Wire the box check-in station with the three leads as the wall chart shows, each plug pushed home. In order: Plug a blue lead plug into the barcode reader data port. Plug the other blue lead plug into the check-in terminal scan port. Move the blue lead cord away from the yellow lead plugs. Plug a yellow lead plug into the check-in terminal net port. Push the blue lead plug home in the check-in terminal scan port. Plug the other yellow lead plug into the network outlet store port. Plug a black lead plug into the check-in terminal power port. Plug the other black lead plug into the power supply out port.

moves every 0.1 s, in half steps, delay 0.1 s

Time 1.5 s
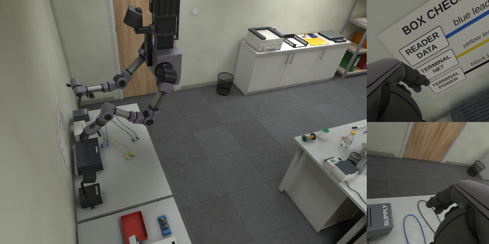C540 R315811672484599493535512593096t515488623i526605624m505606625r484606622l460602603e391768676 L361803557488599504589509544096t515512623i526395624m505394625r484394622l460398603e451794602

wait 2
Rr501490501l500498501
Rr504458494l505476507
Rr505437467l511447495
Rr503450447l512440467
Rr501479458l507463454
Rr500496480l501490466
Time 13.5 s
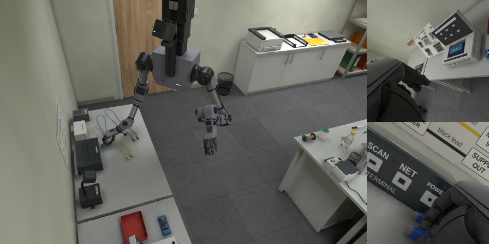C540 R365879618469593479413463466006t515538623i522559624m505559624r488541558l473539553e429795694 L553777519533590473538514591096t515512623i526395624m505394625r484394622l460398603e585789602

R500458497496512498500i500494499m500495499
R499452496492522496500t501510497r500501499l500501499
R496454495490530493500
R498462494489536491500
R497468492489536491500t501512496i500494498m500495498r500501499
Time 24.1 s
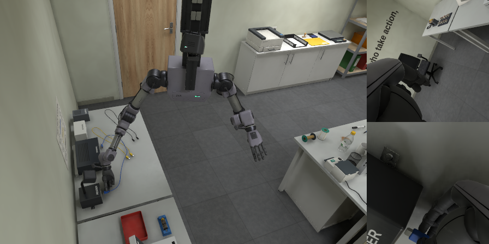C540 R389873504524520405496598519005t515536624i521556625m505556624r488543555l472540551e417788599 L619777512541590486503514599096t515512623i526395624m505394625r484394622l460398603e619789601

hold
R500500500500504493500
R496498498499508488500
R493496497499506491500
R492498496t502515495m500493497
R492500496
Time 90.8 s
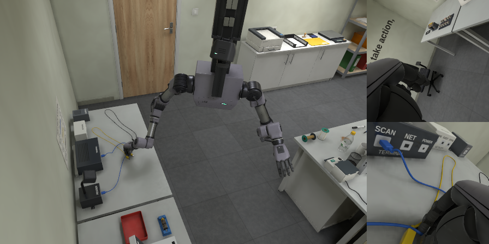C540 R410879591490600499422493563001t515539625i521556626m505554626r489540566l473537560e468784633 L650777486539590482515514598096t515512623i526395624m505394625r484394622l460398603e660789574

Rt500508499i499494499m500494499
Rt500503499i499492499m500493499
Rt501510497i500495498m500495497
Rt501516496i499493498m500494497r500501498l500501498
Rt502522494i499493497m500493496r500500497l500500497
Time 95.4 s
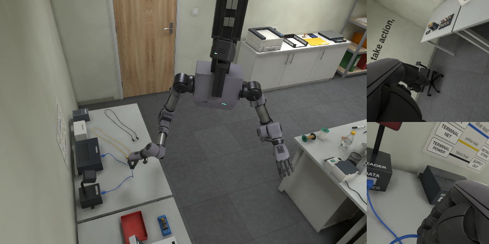C540 R429847533483598490404486524000t515540626i521552626m505551627r488543556l472540550e482797612 L650777486539590481515514598096t515512623i526395624m505394625r484394622l460398603e660789574

R512570479502488496500
R511578475502488496500
R510582476502486496500
R509578479504486495500
R508570484504490495500
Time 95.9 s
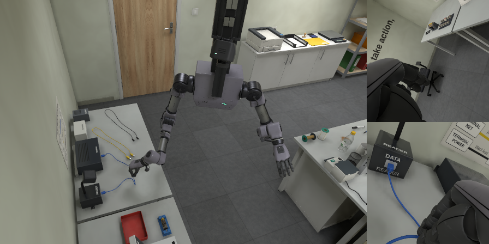C540 R431865528487599490402489513000t515540626i521552626m505551627r488543556l472540550e487799605 L650777486539590481515514598096t515512623i526395624m505394625r484394622l460398603e660789574

R506560488504494495500
R501546492504496495500
R501530494502496496500
R500518497t501512496i500496498m500497497r500499502l500499502
Rt500500498i501507500m500506498r500497506l500499504
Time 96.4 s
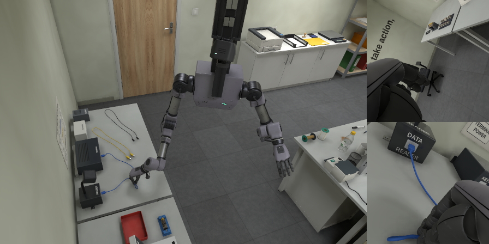C540 R433879525492599493400493506000t515540626i521552626m505551627r488543556l472540550e489800597 L650777486539590481515514598096t515512623i526395624m505394625r484394622l460398603e660789574

Rt500490499i501510500m500512499r500498506l501497506
Rt500489498i501507498m500512499r500498507l501498506
Rt501489498i501510498m500509500r500499506l500499505
Rt500496499i500505500m500503500
hold
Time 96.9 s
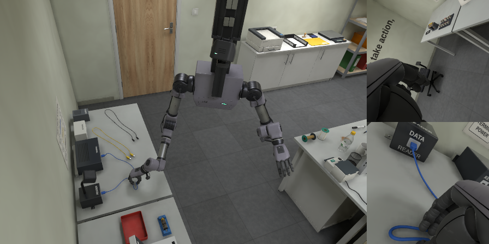C540 R433880525493599493400493506016t515531624i522560624m505563625r489540565l473537558e489800596 L650777486539590482515514598096t515512623i526395624m505394625r484394622l460398603e660789574

Rt500501501i500502501
Rt501506499i500499499m500498499r500501499l500500499
R500498500t501510498i500497499m500496499r500500497l500500498
R500494500t501510498i500496499m500496499l500500497
R500490500t500507498m500497499r500500497
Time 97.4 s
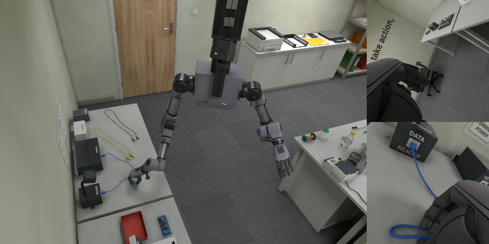C540 R433879525493599493400493506011t516536623i522563624m505561624r489540564l473537558e489800596 L650777486539590481515514598096t515512623i526395624m505394625r484394622l460398603e660789574

R500478500496494505500t499493502i500502501m500503501r500500502l500500502
R501466502493488510500
R501456504492486513500i500502501
R502454503491486514500
R500466500493490510500
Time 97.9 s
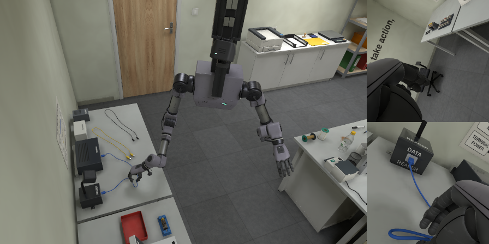C540 R433871525486598488401486499017t515531624i522564625m505563625r489540566l473537559e489800603 L650777486539590482515514598096t515512623i526395624m505394625r484394622l460398603e660789574

Rt500499500
hold
hold
R498510501504500485500t500498500i500501500m500502500
R497520500505500469500t500495500i500505500m500505500
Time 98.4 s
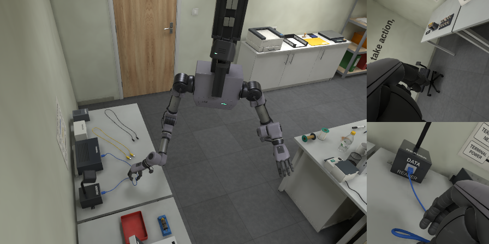C540 R433869525484598485401484496018t515530624i522564625m505563625r489540566l473537559e489799607 L650777486539590482515514598096t515512623i526395624m505394625r484394622l460398603e660789574

R496520498505500462500t500492500i501508500m500508500
R499520498505500459500t500490500i501510500m500510500
R503520500505498459500t500491500i501508500m500508500
R507514500504498465500
R523490501
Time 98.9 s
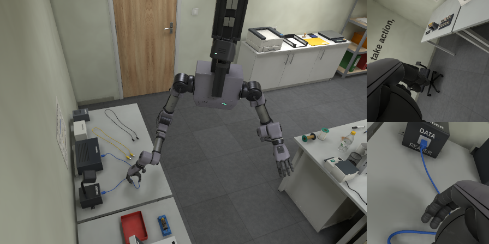C540 R434874525519598489402518495041t514519624i523575625m505575625r489540566l473537559e480797605 L650777486539590481515514598096t515512623i526395624m505394625r484394622l460398603e660789574

R536468501498498504500
R534456503495496521500
R522454504494496529500
R508468501495498521500
hold
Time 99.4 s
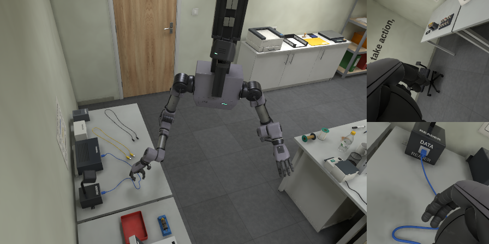C540 R440865526510599487401509492044t514517624i523576625m505576625r489540566l473537559e484798610 L650777486539590482515514598096t515512623i526395624m505394625r484394622l460398603e660789574

R499500498500500503500
hold
R500500500
R500498500498498501500t501503500i500498500m500499500
R510488500495486506500t501506500i499494500m500495500
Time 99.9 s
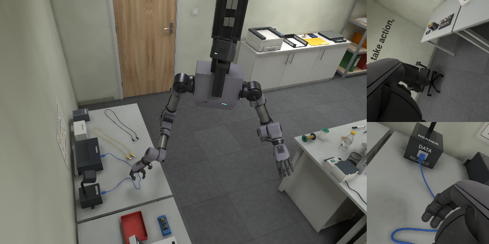C540 R440865525508599487401507492044t514517624i523576625m505576625r489540566l473537559e486798611 L650777486539590482515514598096t515512623i526395624m505394625r484394622l460398603e660789574

R521480502491476514500t500509500i499491500m500492500
R527478503489470515500t500510500i499495500m500490500
R526478501489468515500t500504500i499494500m500496500
R527478500487468517500t500504500m500495500
R531478502487468517500t500502499i500497499m500499499
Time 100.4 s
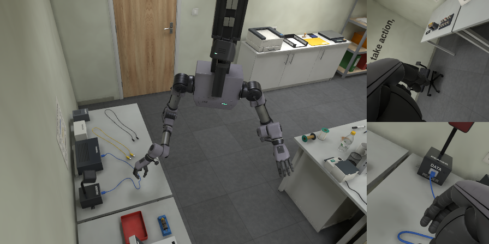C540 R445859525500598480405493469024t515528624i522566626m505566625r489540566l473537559e489797619 L650777486539590482515514598096t515512623i526395624m505394625r484394622l460398603e660789574

R537480503487468517500t501507498i500496499m500496499r500501498l500500498
R539478499487468517500t500501500i500499500m500499500r500501500l500500501
R542480499487468517500t500501500i500499500l500500501
R544480500487468517500t500504499i500497499m500498499r500500499l500501499
R544482503487468517500t500499500i500501500m500501500r500499501l500501500
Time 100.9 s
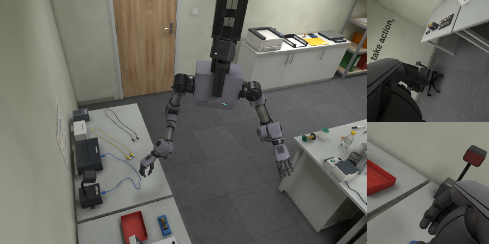C540 R455854525492594468420474445017t515531624i522563625m505564625r489541566l473537560e494794630 L650777486539590482515514598096t515512623i526395624m505394625r484394622l460398603e660789574

R540484501489470515500t500498501m500501501l500500501
R526490501491480509500i500502501m500501501l500499501
R510496500
hold
hold
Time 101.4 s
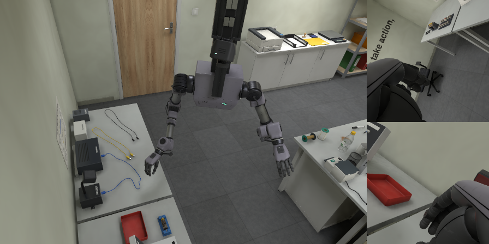C540 R462851525490591460434464434019t515530624i522564625m505564625r489540566l473537560e495791636 L650777486539590482515514598096t515512623i526395624m505394625r484394622l460398603e660789574

hold
B496497501
B490491502
B482485504
B474479505
B467474507
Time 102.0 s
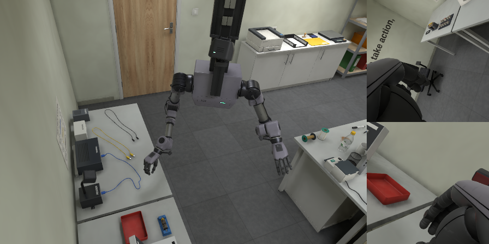C540 R460851528490591460434464434019t515530624i522564625m505564625r489540566l473537560e492791640 L648777490539590482514514598096t515512623i526395624m505394625r484394622l460398603e658789579

B461469508
B455464510
B451461511
B448458511
B446456511
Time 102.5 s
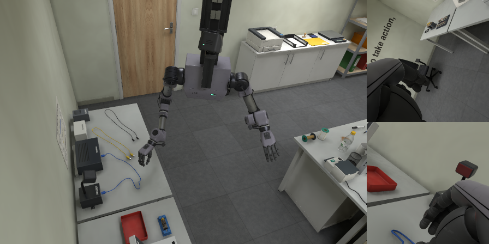C540 R448851548491591460436464432019t515530624i522564625m505564625r489540566l473537560e476791660 L637777516539590483511514598096t515512623i526395624m505394625r484394622l460398603e644789604

R498500501 B446456512
B445456512
B446457512
B448458511
B452461511
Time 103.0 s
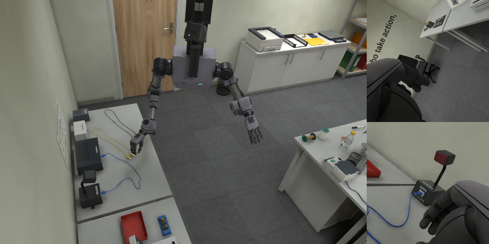C540 R430851574493591459439464429019t515530624i522564625m505564625r489540566l473537560e453791688 L620777550540590485507514599096t515512623i526395624m505394625r484394622l460398603e623789639

B455464510
B460468509
B467474507
B474479505
B481485504
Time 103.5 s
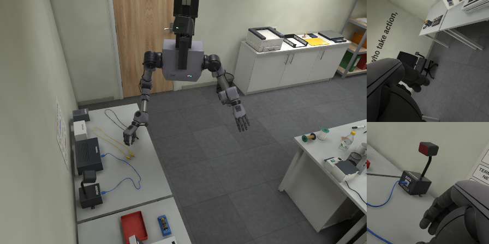C540 R415851594494591459442464427019t515530624i522564625m505564625r489540566l473537560e435791708 L606777577540590486503514599096t515512623i526395624m505394625r484394622l460398603e606789665

B489491503
hold
hold
hold
hold
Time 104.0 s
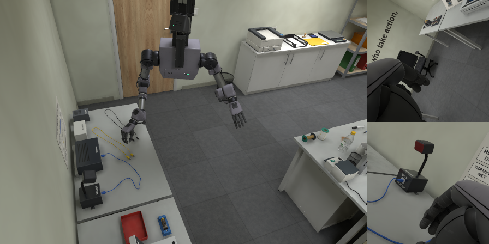C540 R412851598495591459442464427019t515530624i522564625m505564625r489540566l473537560e430791713 L603777582541590486502514599096t515512623i526395624m505394625r484394622l460398603e602789671

hold
hold
R497524492503496500500
R494548485507494500500
R494560478509492499500
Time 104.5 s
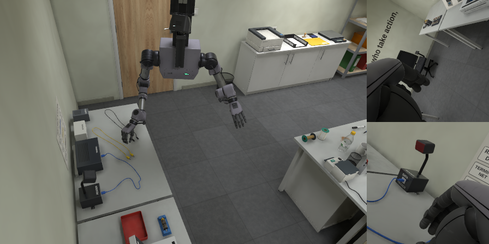C540 R412853598495591460443464426019t515530624i522564625m505564625r489540566l473537559e430792712 L603777583541590486502514599096t515512623i526395624m505394625r484394622l460398603e602789671

R495562479508490497500
R493556483506492498500
R493544487506494498500
R497524492
hold
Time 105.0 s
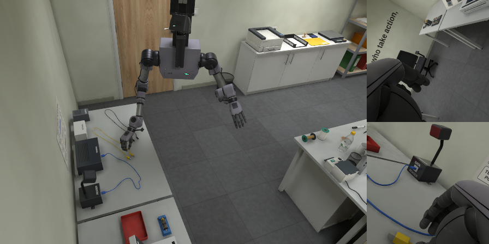C540 R410867593499594466448470420019t515530624i522564625m505564625r489540566l473537560e428795702 L603777583541590486502514599096t515512623i526395624m505394625r484394622l460398603e602789671

R501500502501500502500
R501500502
hold
R499502496
R501514482502502506500
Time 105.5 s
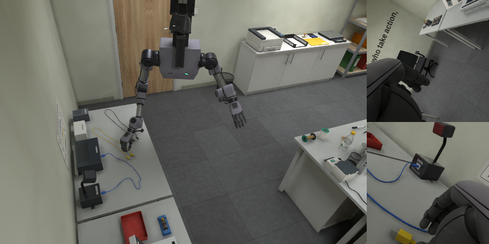C540 R410869593499594467448471420019t515530624i522564625m505564625r489540566l473537560e428796701 L603777583541590486502514599096t515512623i526395624m505394625r484394622l460398603e602789671

R507528465504504512500
R509536461502504513500
R506538471501502509500
R502534486501500504500
R501524494
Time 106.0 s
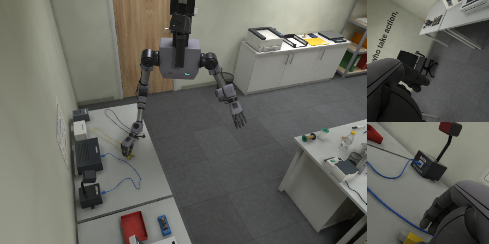C540 R411876586490594468449468420019t515530624i522564625m505564625r489540566l473537560e431799691 L603777582541590486502514599096t515512623i526395624m505394625r484394622l460398603e602789671

R500514500
hold
R498502501
Rt499502500i500498500m500499500
Rt499505500i500495500m500495500
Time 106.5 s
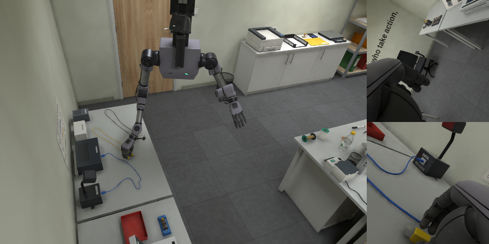C540 R411879585490594468449468420018t516531624i522564625m505564625r489540566l473537560e431799689 L603777583541590486502514599096t515512623i526395624m505394625r484394622l460398603e602789671

hold
Rt500504500i499495500m500495500
Rt500502499i500498499m500499499
Rt501508497i500496498m500497498r500500498l500500499
Rt502513495i500494497m500495497r500500497l500500497
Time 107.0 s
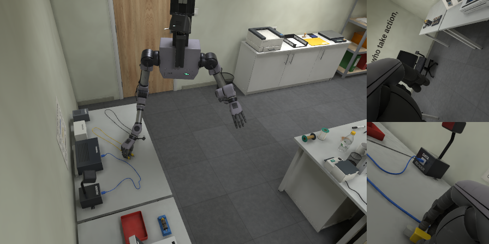C540 R411879585490594468449468420011t515534625i522560626m505560625r489540566l473537559e431799688 L603777583541590486502514599096t515512623i526395624m505394625r484394622l460398603e602789671

Rt502515495i499493498r500500497
Rm500495498r500500497l500500497
Rt501513496r500500497l500500498
Rr500500497l500500498
Rr500500497l500500498
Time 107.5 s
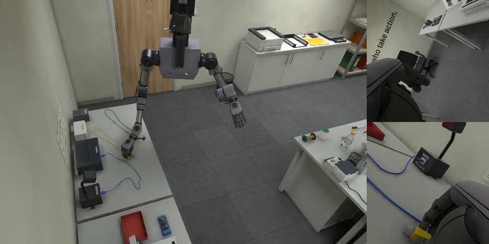C540 R411879586490594468449468420009t515535624i522559625m505559624r489540561l473537555e431799688 L603777583541590486502514599096t515512623i526395624m505394625r484394622l460398603e602789671

hold
R500496500500502500500r500501497l500501498
R497478502499506498500
R494460505499510496500
R487454507499520491500r500501499l500501499
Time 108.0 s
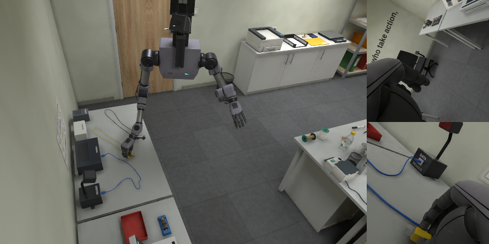C540 R410876586490594468447468422009t515535624i522559625m505559624r488541557l473538553e431799689 L603777582541590486502514599096t515512623i526395624m505394625r484394622l460398603e602789671

R481460509497528490500
R478470511496532488500
R475474510495534486500r500501499l500501499
R475476510497536485500
R478478511497536485500
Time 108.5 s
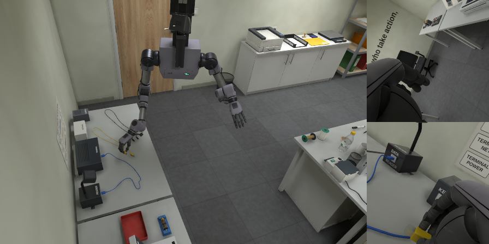C540 R405867588493594467425473440009t515535624i522559625m505559624r488542556l472540551e434799694 L603777583541590486502514599096t515512623i526395624m505394625r484394622l460398603e602789671

R478484511496536488500
R477490512496534488500
R477494509496534488500
R475496510497534485500
R478498511497534485500
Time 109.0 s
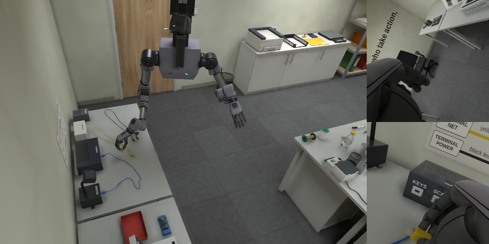C540 R399864591494594466407483467009t515535624i522559625m505559624r488542556l472540551e435799693 L603777583541590486502514599096t515512623i526395624m505394625r484394622l460398603e602789671

R477500509497534485500
R477500509496534488500
R477500509496534488500
R477500512498534487500
R477500512497534485500
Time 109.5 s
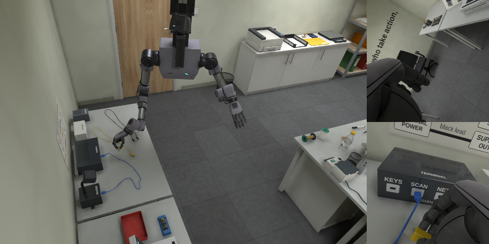C540 R393864594496593464400495498009t515535624i522559625m505559624r488542556l472540551e433799690 L603777583541590486502514599096t515512623i526395624m505394625r484394622l460398603e602789671

R477500509497534485500
R478500511498534487500
R478500511498534487500
R478500511497534485500
R477502509497534485500
